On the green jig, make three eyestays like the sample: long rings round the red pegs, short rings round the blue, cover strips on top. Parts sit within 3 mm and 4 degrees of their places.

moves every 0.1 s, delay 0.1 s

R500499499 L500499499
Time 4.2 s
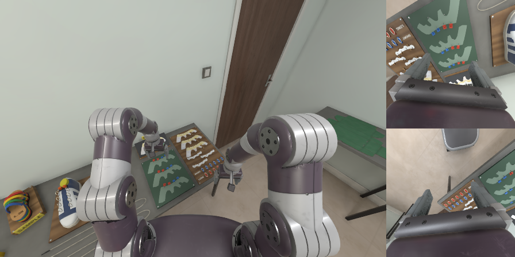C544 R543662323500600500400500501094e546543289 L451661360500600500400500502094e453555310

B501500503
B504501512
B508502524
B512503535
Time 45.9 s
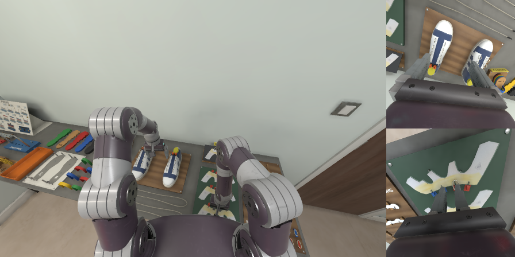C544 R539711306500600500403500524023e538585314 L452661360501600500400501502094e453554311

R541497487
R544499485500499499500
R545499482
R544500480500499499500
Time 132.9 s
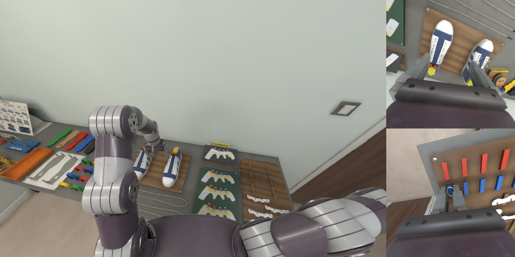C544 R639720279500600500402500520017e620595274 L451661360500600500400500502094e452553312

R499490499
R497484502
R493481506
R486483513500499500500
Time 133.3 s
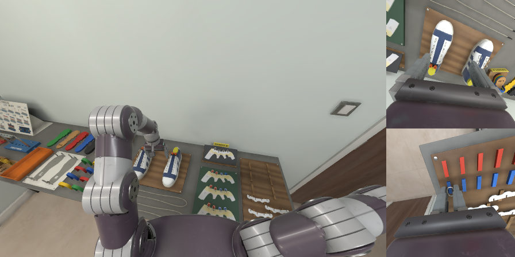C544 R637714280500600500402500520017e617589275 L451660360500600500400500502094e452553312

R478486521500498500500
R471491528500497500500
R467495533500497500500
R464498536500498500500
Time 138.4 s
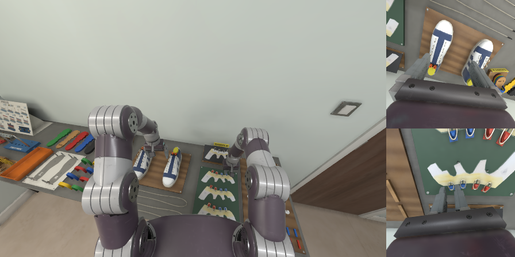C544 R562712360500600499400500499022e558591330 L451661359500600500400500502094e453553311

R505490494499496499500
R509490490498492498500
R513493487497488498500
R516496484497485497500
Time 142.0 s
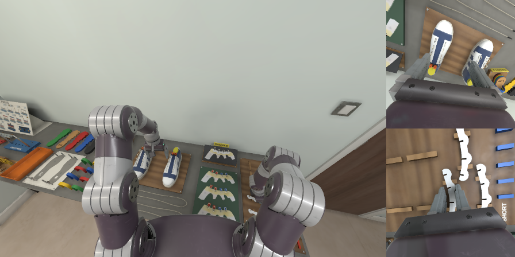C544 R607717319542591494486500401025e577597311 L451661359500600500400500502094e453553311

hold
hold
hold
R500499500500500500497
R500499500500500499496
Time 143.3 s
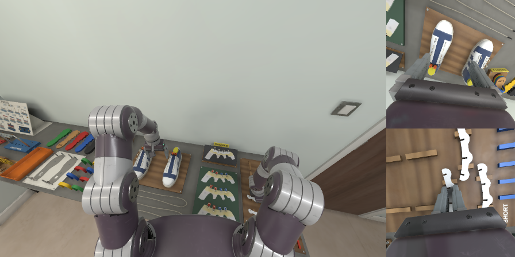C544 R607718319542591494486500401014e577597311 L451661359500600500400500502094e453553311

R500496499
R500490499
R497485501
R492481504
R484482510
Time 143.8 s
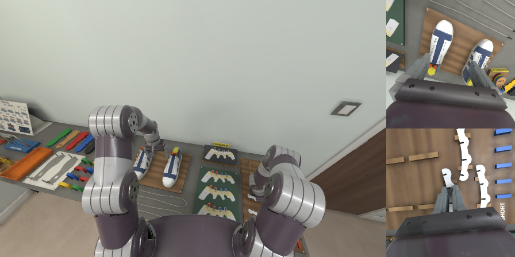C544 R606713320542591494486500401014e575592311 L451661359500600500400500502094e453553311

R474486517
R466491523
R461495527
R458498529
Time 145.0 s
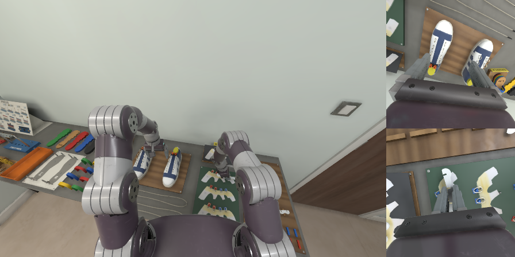C544 R558711354542590494486499401014e537596329 L451661359500600500400500502094e453553311

R483507511
R491504506
hold
R500500500
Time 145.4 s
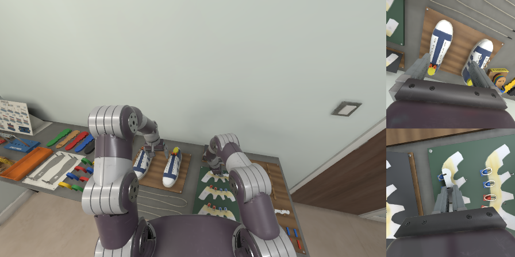C544 R551714358542591494486500401014e534599330 L451661359500600500400500502094e453553311

hold
R500500499500500501500
hold
hold
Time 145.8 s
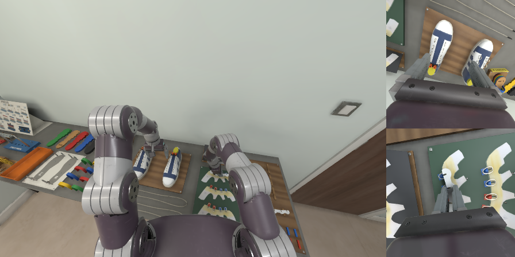C544 R551714358541591494486499401014e534599330 L451661359500600500400500502094e453553311

R501500499
R502502499501500499500
R502504500
R500505500
R500504499
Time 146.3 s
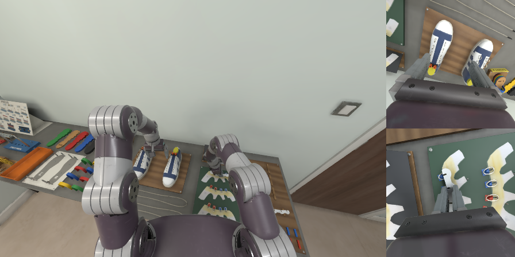C544 R551715359542591494486500401014e534601331 L451661359500600500400500502094e453553311

R500504499
R501504499
R500503499
hold
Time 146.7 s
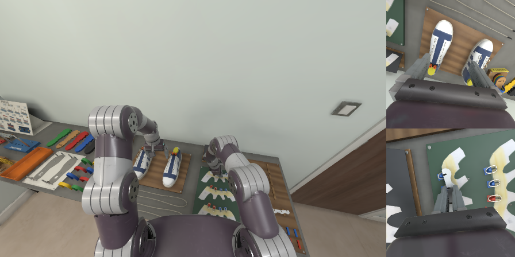C544 R551718359542591494486500401014e534603331 L451661359500600500400500502094e453553311

hold
hold
R501499499500500500509
hold
hold
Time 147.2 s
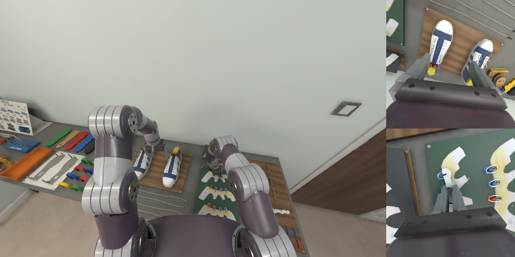C544 R551718359542591494486500401023e534603331 L451661359500600500400500502094e453553311

hold
R500496499
R500490499
R503484497
R508480493
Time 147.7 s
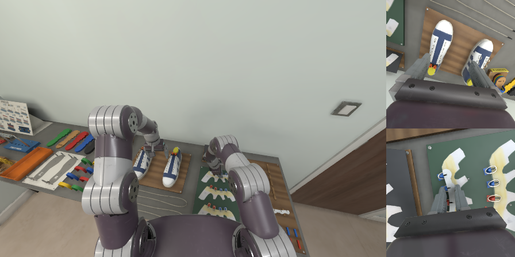C544 R551715358542591494486500401023e534599330 L451661359500600500400500502094e453553311

R517480487
R528484480
R536489474
R542495470
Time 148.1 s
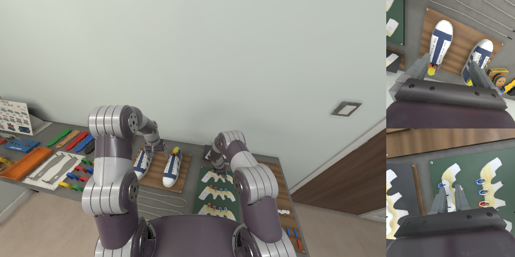C544 R560708352542591495486500401023e542590327 L451661359501600500400501502094e453553311

R544498468
R545499467
R545499467
R545499467
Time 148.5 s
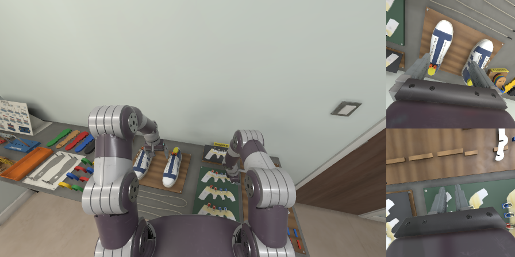C544 R580707339541591495486500401023e556587322 L451661359500600500400500502094e453553311

R544499467
R544500467
R545500468
R545500469
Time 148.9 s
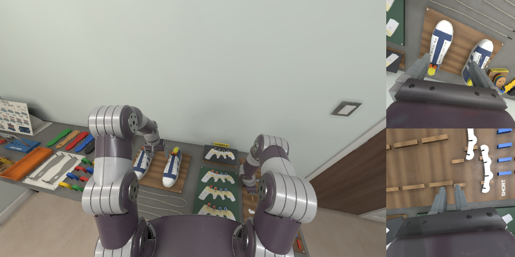C544 R599707325541591495486500401023e572587312 L451661359500600500400500502094e453553311

R545502468
R545505469
R542508471
R536509474
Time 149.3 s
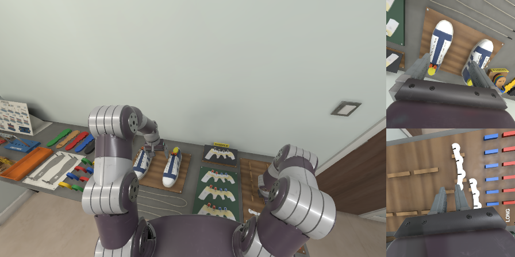C544 R619709312542591494486500401023e586590301 L451661360500600500400500502094e453553311

R527508480
R518506487
R510503494
hold
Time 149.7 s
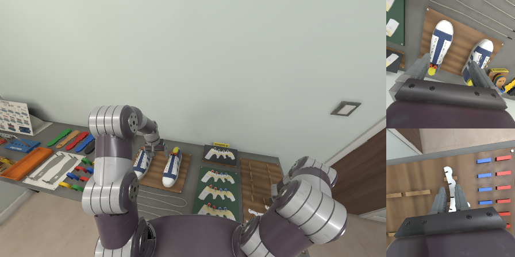C544 R629713304542591494486500401023e592593296 L451660360500600500400500502094e452553311

R500499499
hold
hold
R500503499
R501508499
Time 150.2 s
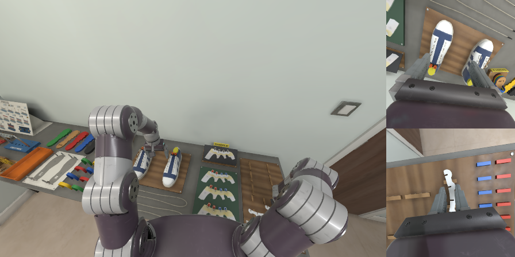C544 R630713304542590494486500401023e592594296 L451661360500600500400500502094e453553311

R501510499
R500509499
R499506499
R499503499
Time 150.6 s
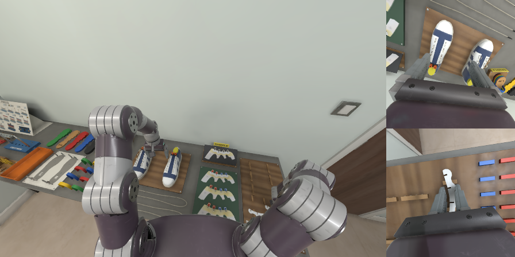C544 R630717304542590494486500401023e593598296 L451661360500600500400500502094e453553311

R499501499
hold
hold
R500499500501500500497
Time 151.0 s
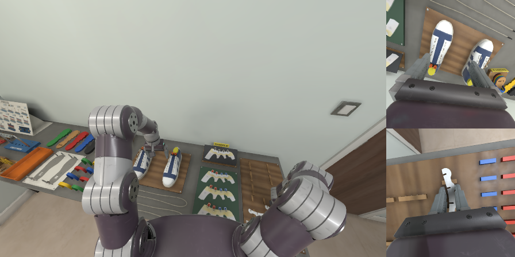C544 R630718304542590494486500401023e593598296 L451661360500600500400500502094e453553311

hold
R499499499500500500497
hold
R499499499500500500497
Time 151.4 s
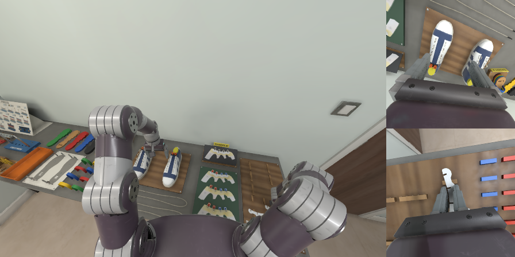C544 R630718304542590494486500401017e593598296 L451661360500600500400500502094e453553311

hold
R500499499500500500497
hold
R499498499
R499493499
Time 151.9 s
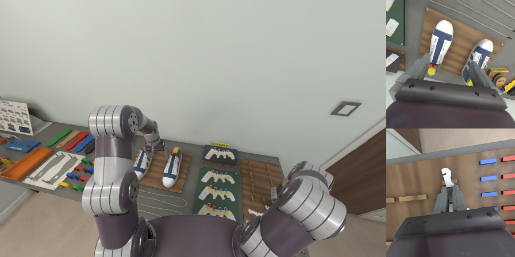C544 R630718304542590494486500401014e593598296 L451661360500600500400500502094e453553311

R498487500
R494483501
R487481503
R476483506
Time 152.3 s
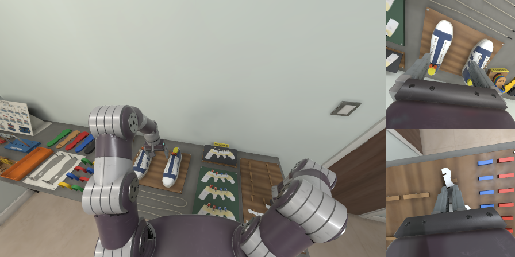C544 R628712305542590495486500401014e590592296 L451661360500600500400500502094e453553311

R466488509
R458494512
R452497514
R451499514
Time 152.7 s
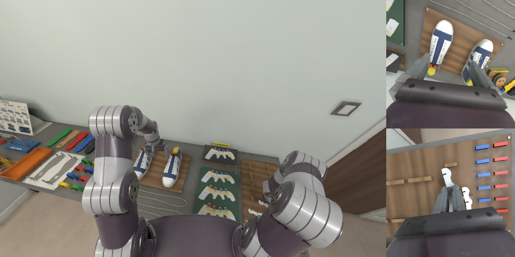C544 R613708310543590494486500401014e578588302 L451661360500600500400500502094e453553311

R451500514
R451500514
R451500515
R451500515
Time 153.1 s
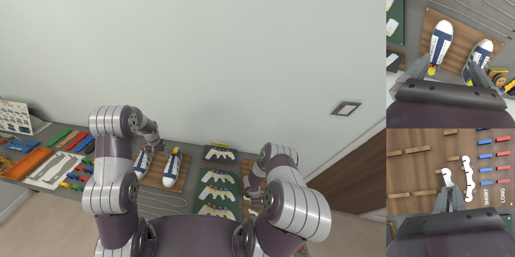C544 R592708317543590495486501401014e562587310 L451661360500600500400500502094e453553311

R451500515
R451501515
R451502515
R452505515
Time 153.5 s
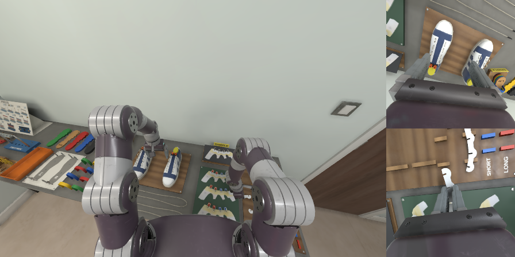C544 R570708323543590495486501401014e544587316 L451661359500600500400500502094e453553311

R452508515
R457510514
R465510511
R476509507
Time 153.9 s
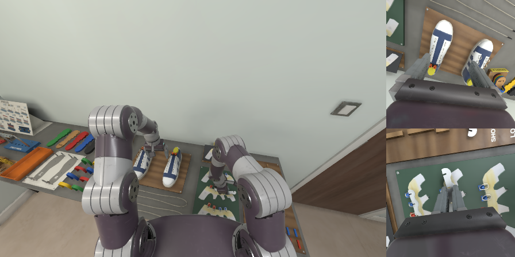C544 R551711329543590495486501401014e529592320 L451661359500600500400500502094e453553311

R485506504
R493503502
R498501500500500501500
hold
